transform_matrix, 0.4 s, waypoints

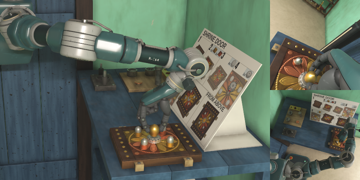R 420 -472 68, 0 -1 -100, -96 29 0, 22, tips 15 24 124, 24 61 125, 7 60 125, -10 43 56, -22 42 51. Base. Camera 45 -1595 653, 25 89 -37, 97 -26 3
matrix: -0.294 -0.956 0.000 0.420 -0.956 0.294 -0.010 -0.472 0.009 -0.003 -1.000 0.068; gripper: 0.022; thumb: 0.015 0.024 0.124; index: 0.024 0.061 0.125; middle: 0.007 0.060 0.125; ring: -0.010 0.043 0.056; little: -0.022 0.042 0.051
base: 0.000 0.000 0.000

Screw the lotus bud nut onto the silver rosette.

matrix: -0.952 -0.305 -0.005 0.420 -0.305 0.952 -0.008 -0.473 0.007 -0.006 -1.000 0.066; gripper: 0.007; thumb: 0.018 0.045 0.118; index: 0.022 0.050 0.121; middle: 0.006 0.051 0.121; ring: -0.010 0.043 0.055; little: -0.021 0.042 0.051
